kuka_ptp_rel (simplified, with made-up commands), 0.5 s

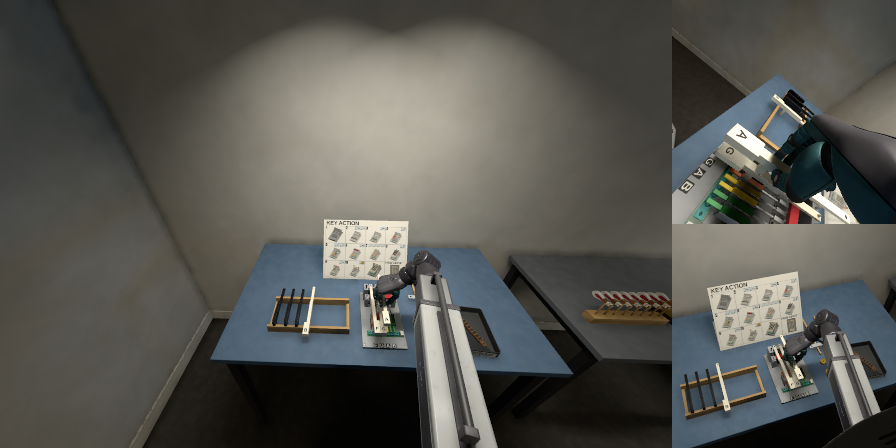R joints 12 87 82 39 -95 -100, 587 6 153, 0 4 -100, 3 100 4, 8, tips 15 36 122, 24 59 122, 6 59 123, -8 29 70, -16 30 62. Torso joints 693. Base. Camera 43 173 872, 83 2 -56, 3 -100 0

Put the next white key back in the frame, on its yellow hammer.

PTP_REL {A1 1.75, A2 -1.80, A3 4.8, A4 -0.39, A5 0.23, A6 -2.26}
GRIP(0.0)
